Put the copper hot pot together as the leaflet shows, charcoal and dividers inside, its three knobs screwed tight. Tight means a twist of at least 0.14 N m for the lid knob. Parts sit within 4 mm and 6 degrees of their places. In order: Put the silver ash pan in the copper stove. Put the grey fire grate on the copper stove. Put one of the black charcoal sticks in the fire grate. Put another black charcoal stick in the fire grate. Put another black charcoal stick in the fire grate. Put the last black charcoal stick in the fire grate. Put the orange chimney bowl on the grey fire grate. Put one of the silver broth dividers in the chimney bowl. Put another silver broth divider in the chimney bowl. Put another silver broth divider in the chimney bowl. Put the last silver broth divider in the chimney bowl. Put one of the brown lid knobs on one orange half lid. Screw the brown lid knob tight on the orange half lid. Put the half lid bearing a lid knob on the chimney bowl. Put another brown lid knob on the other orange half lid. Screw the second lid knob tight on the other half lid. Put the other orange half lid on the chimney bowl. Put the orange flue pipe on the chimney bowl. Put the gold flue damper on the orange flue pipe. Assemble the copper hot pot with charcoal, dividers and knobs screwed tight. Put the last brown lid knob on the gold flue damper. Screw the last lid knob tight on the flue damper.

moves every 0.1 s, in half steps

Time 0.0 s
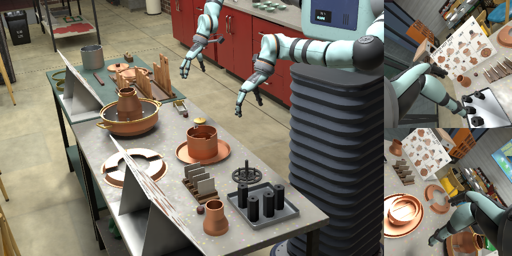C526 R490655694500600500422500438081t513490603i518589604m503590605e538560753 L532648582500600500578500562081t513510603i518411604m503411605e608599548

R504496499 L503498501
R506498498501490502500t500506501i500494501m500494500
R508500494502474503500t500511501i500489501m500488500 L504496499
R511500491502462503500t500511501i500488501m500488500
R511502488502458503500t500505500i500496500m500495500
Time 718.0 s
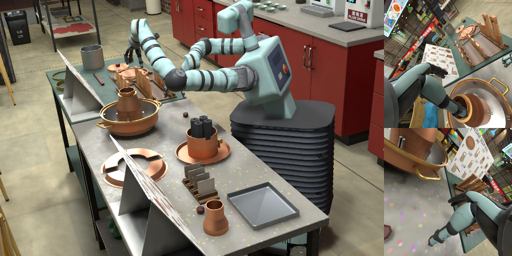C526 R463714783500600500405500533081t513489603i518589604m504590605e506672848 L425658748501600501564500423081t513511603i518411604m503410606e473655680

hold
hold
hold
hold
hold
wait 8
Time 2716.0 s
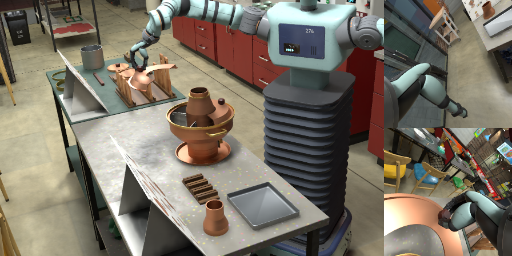C526 R440636668501600498409502542018t512525604i518556605m503554604e481593731 L660676554501600500561500579081t512510603i518411604m504411605e718621630

hold
hold
hold
hold
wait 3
R512508499500492500500
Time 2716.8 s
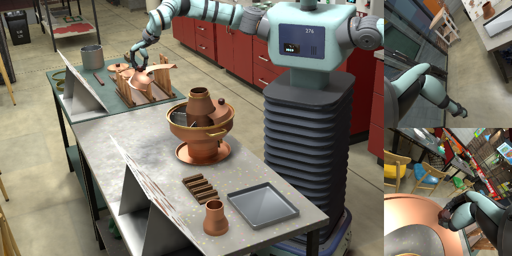C526 R441636667501600498409502541018t512525604i518556605m503554604e481593732 L660676554500600500561500579081t512510603i518411604m504411605e718621630

R522522497500482500500
R528530496499476498500
R531532496499476498500
R531532496500476500500
R532534493499474498500
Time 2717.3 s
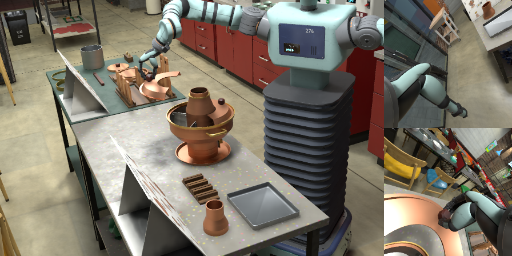C526 R449646665501600499402502520018t512525604i518556605m503554604e480596736 L660676554500600500561500579081t512510603i518411604m504411605e718621630

R532534493499474498500
R533534495499474498500
R533534495499474498500
R533534495499474498500
R533534495499474498500
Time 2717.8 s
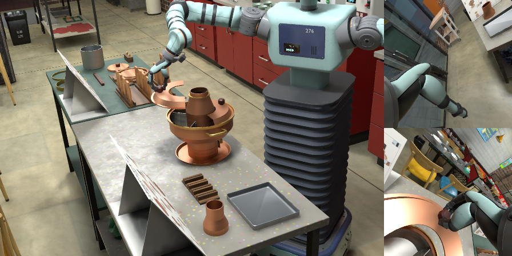C526 R458657663502600498400502494018t512525604i518556605m503554604e479600739 L660676554500600500561500579081t512510603i518411604m504411605e718621630

R532534493499474498500
R532534493499474498500
R533534495499476498500
R531534496499476498500
R530534494500476500500
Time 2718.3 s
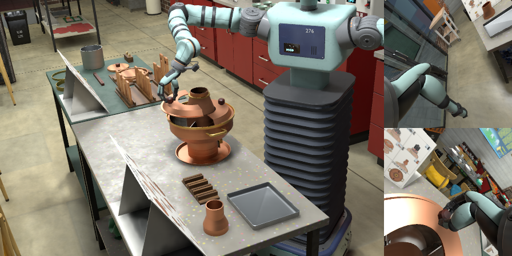C526 R466668660503600499405503470018t512525604i518556605m503554604e478604741 L660676554500600500561500579081t512510603i518411604m504411605e718621630

R526526495500480500500
R518518498499486498500
R510506501499492498500
hold
hold
